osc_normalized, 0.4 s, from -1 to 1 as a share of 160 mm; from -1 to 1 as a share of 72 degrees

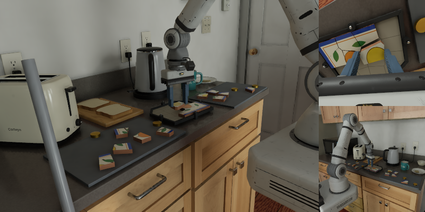R 513 100 57, 0 0 -100, 17 99 0, 51. Base. Camera -167 722 351, 75 -59 -32, -63 -78 -4

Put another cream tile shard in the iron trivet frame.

[0.000, 0.001, -0.051, 0.000, 0.000, 0.000, 0.19, 0.000, 0.000, 0.000]
